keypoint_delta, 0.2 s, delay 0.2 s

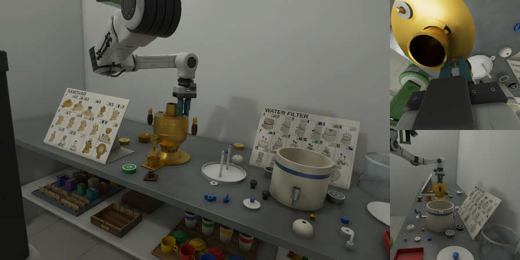R -32 241 1069, 0 100 0, 84 0 54, 21. Base. Camera 469, 2 28 96, 100 -9 0

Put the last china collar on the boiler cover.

R499505500492500494509499504 B500500500
